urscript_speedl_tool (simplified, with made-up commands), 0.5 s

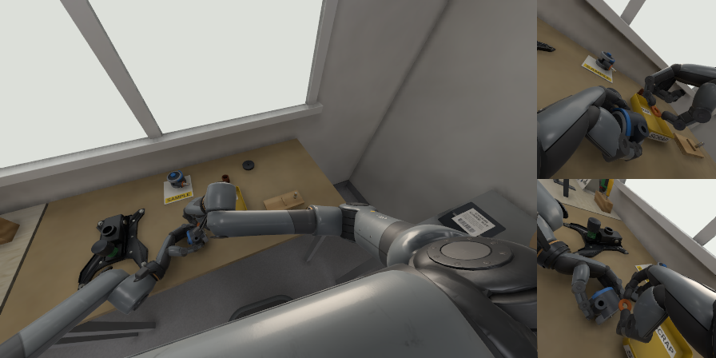R -230 574 262, -6 99 -12, -87 0 50, 9, tips 18 28 108, 25 62 109, 6 45 68, -13 41 60. L -255 624 239, 86 27 44, 47 -8 -88, 51, tips 17 -9 123, 27 -86 125, 6 -67 125, -15 -72 121. Base. Camera 664, 0 78 63, 100 0 0

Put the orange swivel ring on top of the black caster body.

right: speedl(in_tool([0.017, 0.004, 0.011, 0.00, 0.00, -0.04]), a=5)
right: rq_move(238)
right: set_thumb([0.000, 0.000, 0.000])
right: set_index([0.000, 0.000, 0.000])
right: set_middle([0.000, 0.000, 0.000])
right: set_ring([0.000, 0.000, 0.000])
left: speedl(in_tool([0.000, 0.000, 0.000, 0.00, 0.00, 0.00]), a=5)
left: rq_move(158)
left: set_thumb([0.000, 0.000, 0.000])
left: set_index([0.000, 0.000, 0.000])
left: set_middle([0.000, 0.000, 0.000])
left: set_ring([0.000, 0.000, 0.000])
set_base([0.000, 0.000, 0.000])
